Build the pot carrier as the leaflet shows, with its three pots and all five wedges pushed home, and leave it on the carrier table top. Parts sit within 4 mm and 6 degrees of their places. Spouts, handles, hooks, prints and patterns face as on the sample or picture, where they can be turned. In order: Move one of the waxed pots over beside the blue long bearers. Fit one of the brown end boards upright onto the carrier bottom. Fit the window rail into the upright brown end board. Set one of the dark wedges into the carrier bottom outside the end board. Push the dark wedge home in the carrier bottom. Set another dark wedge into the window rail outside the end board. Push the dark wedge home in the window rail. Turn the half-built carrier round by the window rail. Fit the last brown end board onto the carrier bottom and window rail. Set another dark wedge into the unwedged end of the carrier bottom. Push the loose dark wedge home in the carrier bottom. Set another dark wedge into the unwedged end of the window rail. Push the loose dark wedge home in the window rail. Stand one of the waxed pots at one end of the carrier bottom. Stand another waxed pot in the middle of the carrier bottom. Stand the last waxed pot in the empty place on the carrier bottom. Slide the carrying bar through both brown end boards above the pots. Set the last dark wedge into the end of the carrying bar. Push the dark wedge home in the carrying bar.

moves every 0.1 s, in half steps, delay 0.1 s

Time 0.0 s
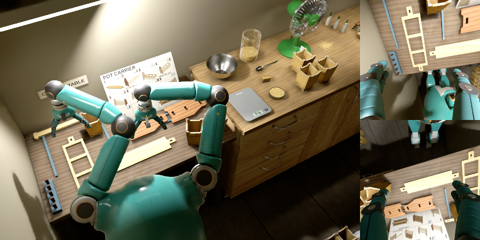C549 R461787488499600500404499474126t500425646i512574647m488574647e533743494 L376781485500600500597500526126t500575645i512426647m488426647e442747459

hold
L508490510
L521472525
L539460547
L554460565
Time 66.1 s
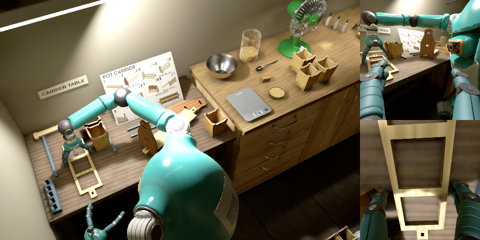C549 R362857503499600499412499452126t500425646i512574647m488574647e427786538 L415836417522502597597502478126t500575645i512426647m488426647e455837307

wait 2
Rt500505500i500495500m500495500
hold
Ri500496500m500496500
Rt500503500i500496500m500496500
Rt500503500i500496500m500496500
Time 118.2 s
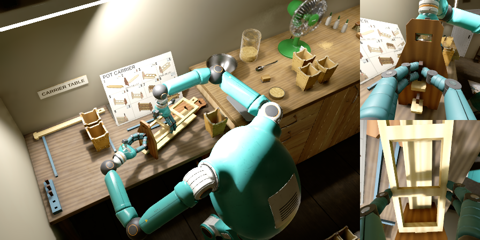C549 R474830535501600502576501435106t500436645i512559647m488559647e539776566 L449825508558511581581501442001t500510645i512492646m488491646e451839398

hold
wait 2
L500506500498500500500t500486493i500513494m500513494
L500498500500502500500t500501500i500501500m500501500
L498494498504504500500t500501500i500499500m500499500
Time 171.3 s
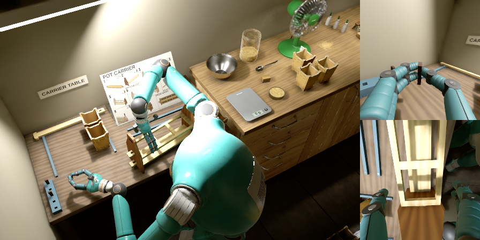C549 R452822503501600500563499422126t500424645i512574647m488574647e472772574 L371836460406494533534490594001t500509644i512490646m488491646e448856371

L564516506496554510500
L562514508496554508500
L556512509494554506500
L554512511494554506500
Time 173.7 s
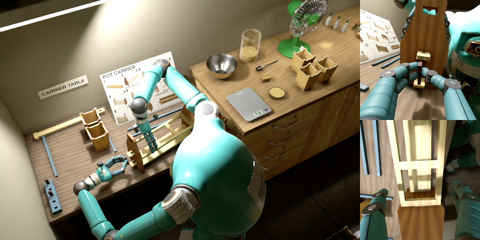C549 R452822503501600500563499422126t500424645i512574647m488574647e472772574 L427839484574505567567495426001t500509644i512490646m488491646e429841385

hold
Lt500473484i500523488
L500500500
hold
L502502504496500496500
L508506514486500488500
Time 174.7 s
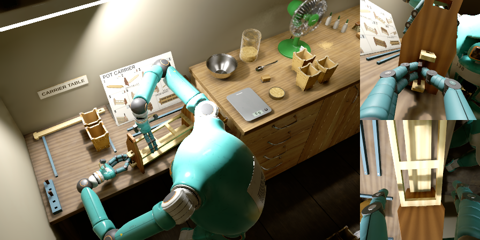C549 R452822503501600500563499422126t500424645i512574647m488574647e472772574 L429840487574506567566481428001t500509644i512490646m488491646e428841387

L510504510496500498500
L506506506
L502506502
L500506500
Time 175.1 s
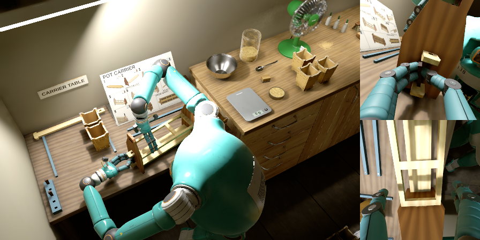C549 R452822503501600500563499422126t500424645i512574647m488574647e472772574 L432841490574506567566477429001t500509644i512490646m488491646e428842387

L500506500
hold
hold
L500504500
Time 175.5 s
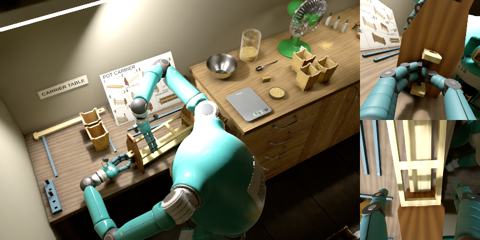C549 R452822503501600500563499422126t500424645i512574647m488574647e472772574 L432842490574506567566477429001t500509644i512490646m488491646e429842388

L500506498
hold
hold
L500504500
L498502502
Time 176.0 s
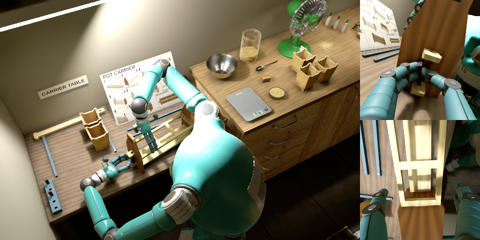C549 R452822503501600500563499422126t500424645i512574647m488574647e472772574 L432842490574506567566477429001t500509644i512490646m488491646e429842388

L498500504
L496500504
L498502502502500502500
L500502500506502506500
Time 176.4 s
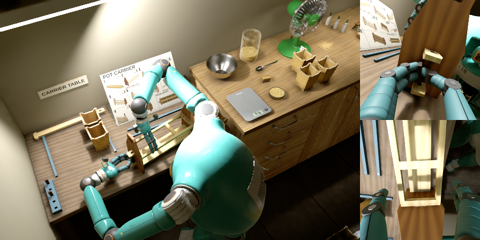C549 R452822503501600500563499422126t500424645i512574647m488574647e472772574 L431842490574506567566477429001t500509645i512490646m488491646e429842388

L504502498512502514500
L506504494516500518500
L508506492518500518500e508506486
L508510492516500518500
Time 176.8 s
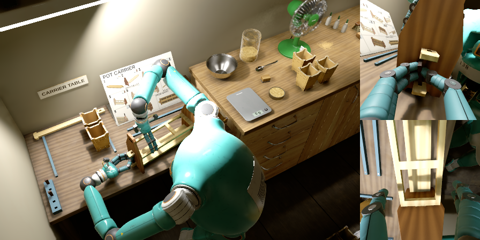C549 R452822503501600500563499422126t500424645i512574647m488574647e472772574 L432842489574507567567488427001t500509644i512490646m488491646e429843388

L508514494510500516500
L506516496506500512500
L504516498500500508500
L504518500
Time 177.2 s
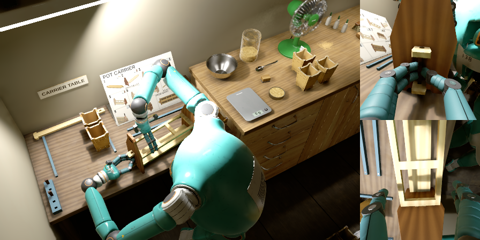C549 R453822503501600500563499422126t500424645i512574647m488574647e472772574 L433843488573508568568503426001t500509644i512490646m488491646e430844386

L502516500496500502500
L502516500
hold
hold
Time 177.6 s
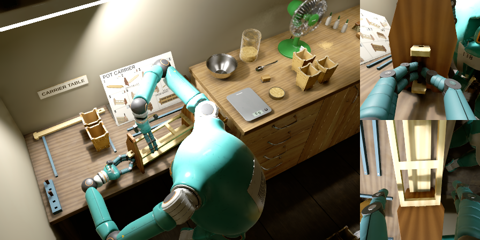C549 R453822503501600500563499422126t500424645i512574647m488574647e472772574 L433843488573510568568504426001t500509644i512490646m488491646e430844386

L502518500
L502520500
L502524500
L502526500
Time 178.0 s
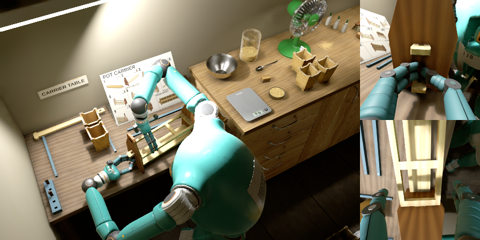C549 R453822503501600500563499422126t500424645i512574647m488574647e472772574 L434844488573510568568504426001t500509644i512490646m488491646e430844386

L502524498
L502522498
hold
hold
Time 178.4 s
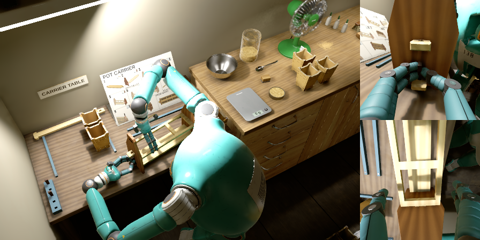C549 R453822503501600500563499422126t500424645i512574647m488574647e472772574 L434846488573509568568504426001t500509644i512490646m488491646e431845386

hold
L500506500498500500500t500486493i500512494m500512494
L500498500500500500500t500499500i500501500m500501500
L498496500502500498500t500501500i500499500m500499500
L496496500502500496500t500503500i500498500m500498500
L496490500502500496500t500503499i500497499m500497499
L496484502t500505500i500494500m500494500
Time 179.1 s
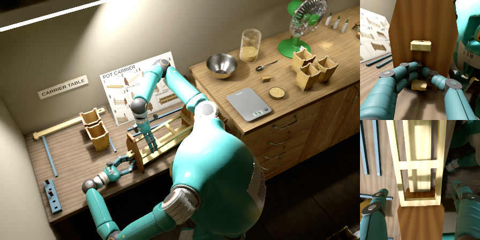C549 R452822503501600500563499422126t500424645i512574647m488574647e472772574 L433845488573508568568503427006t500512645i512489646m488489647e431846386

L498474502t500506500
L498466502
L494474506t500502500
L492488510m500499500
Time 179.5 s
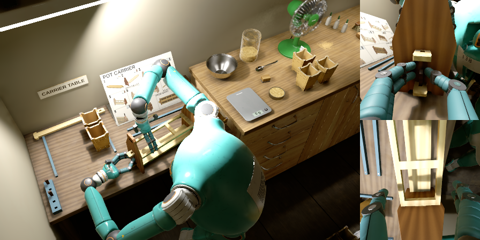C549 R452822503501600500563499422126t500424645i512574647m488574647e472772574 L433840489573507568568503427018t500518645i512483646m488484647e430844387

L490496512
L490500512
L492508508
L496514504
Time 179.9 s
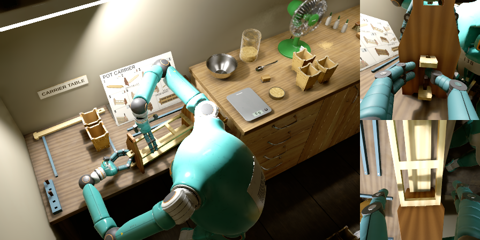C549 R452822503501600500563499422126t500424645i512574647m488574647e472772574 L431838491573507568568503427019t500519645i512483646m488483647e429843389

L498518502
L500518500
L500522500
L500530500t500500501
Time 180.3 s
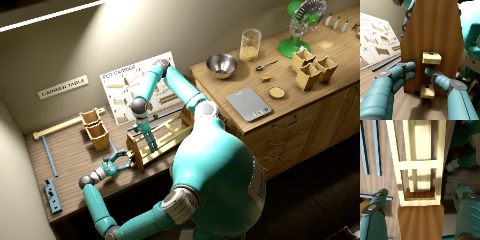C549 R453822503501600500563499422126t500424645i512574647m488574647e472772574 L430840492573506568568503427019t500518645i512483646m488483647e429844391

L500534500
L500534498e502504496
L500530498
L500524498
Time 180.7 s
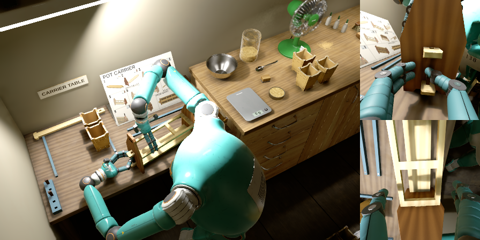C549 R453822503501600500563499422126t500424645i512574647m488574647e472772574 L430843492573505568568503427019t500519646i512483646m488483647e430844391

hold
hold
L490502490t500502500i500498500m500498500
L477486477498498504500
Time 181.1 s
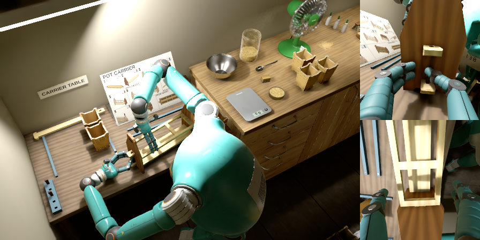C549 R453822503501600500563499422126t500424645i512574647m488574647e472772574 L430844492573505568568502426019t500519646i512483646m488483647e429844391

L447482451500490504500t500503499
L426486436500482502500t500501499
L426498438498466502500
L439504452498452502500
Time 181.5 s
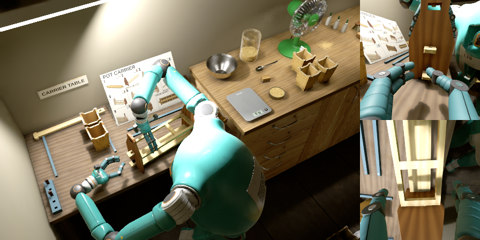C549 R452822503501600500563499422126t500424645i512574647m488574647e472772574 L418841481566507575575503434023t500521645i512481646m488481647e429842384

L451508463498446500500e546504413
L459510471498446500500e548504419
L463510475498446500500e550504427
L465512479498446500500e550502435
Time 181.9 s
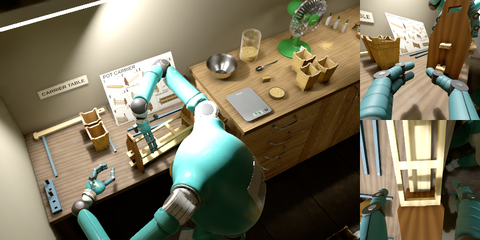C549 R452822503501600500563499422126t500424645i512574647m488574647e472772574 L406843474531509595595503468023t500521645i512481646m488481647e437842366

L468508481498446500500
L470508483498444500500
L470508487498444500500
L472506489498446500500
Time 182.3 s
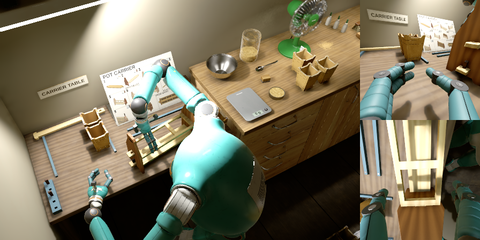C549 R452822503501600500563499422126t500424645i512574647m488574647e472772574 L398844470491511599600503509023t500521645i512481646m488481647e447841353

L476504491500452500500
L478500491500458500500e448388485
L474500489500458500500e450410505
L470504487498452498500e460448519
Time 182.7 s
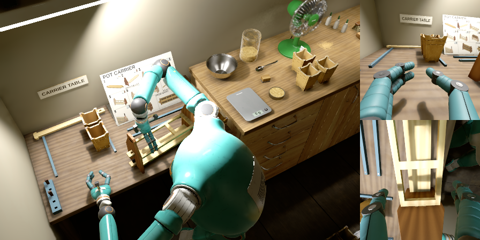C549 R452822503501600500563499422126t500424645i512574647m488574647e472772574 L393844468458510590591503542023t500521645i512481646m488481647e442823346

L470502489498446498500e467488531
L470504491496444498500
L470502491496444498500
L470498491498446500500
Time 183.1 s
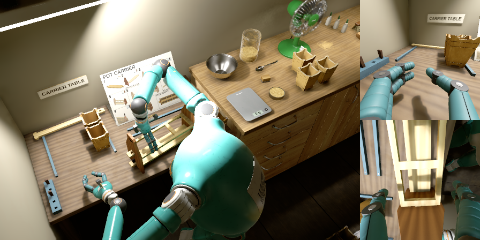C549 R452822503501600500563499422126t500424645i512574647m488574647e472772574 L386844465427512567568502573023t500521645i512481646m488481647e434818352

L470498493500446500500e482564568
L466498491500444500500
L464498491500444498500
L464494491500444498500
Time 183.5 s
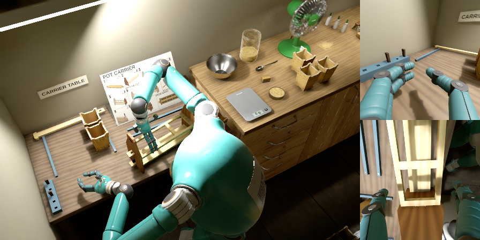C549 R452822503501600500563499422126t500424645i512574647m488574647e472772574 L378844462406512533533502594023t500521645i512481646m488481647e430830366

L462494489500444500500e492550594
L460494489500444500500e504556596
L456498487500446500500e514556598
L454500485500448500500e518546594
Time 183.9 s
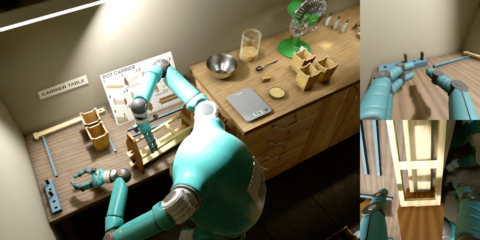C549 R452822503501600500563499422126t500424645i512574647m488574647e472772574 L370843459401513493493501600023t500521645i512481646m488481647e428841386

L454504483500452500500e518534586
L454506481502460500500e516520574
L453510479502468500500e511510560
L455514479500478500500e511508542
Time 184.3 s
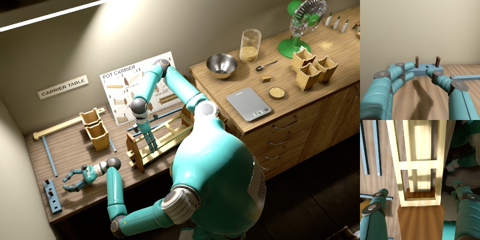C549 R452822503501600500563499422126t500424645i512574647m488574647e472772574 L360844454409514460460500592023t500521645i512481646m488481647e432849405

L462520481500486500500e513512526
L470516483e514514514
L478512489e512514506
Le508508502
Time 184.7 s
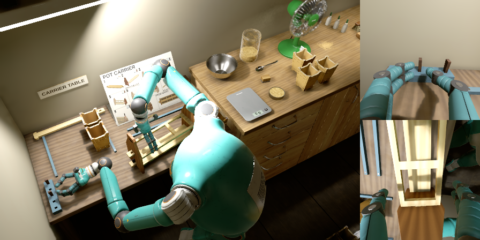C549 R452822503501600500563499422126t500424645i512574647m488574647e472772574 L352848450414515452452501587023t500521645i512481646m488481647e435851412

L498502498
hold
hold
L488502494
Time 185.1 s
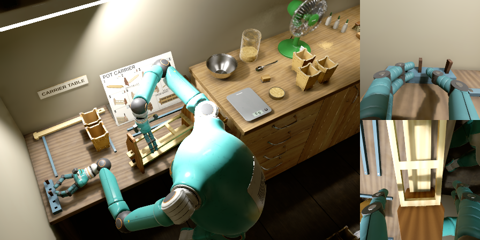C549 R452822503501600500563499422126t500424645i512574647m488574647e472772574 L351848449413515452452500588023t500521645i512481646m488481647e436852412

L478504491
L478504489
L482504490
L484502490502498500500
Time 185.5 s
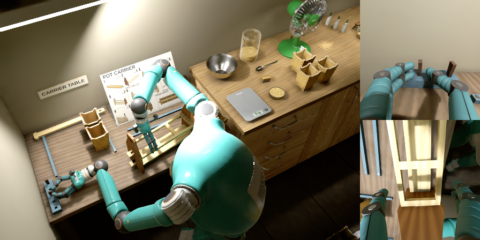C549 R452822503501600500563499422126t500424645i512574647m488574647e472772574 L347849447413515452452501588023t500521645i512481646m488481647e435852411

L488502492
L494502496
hold
hold
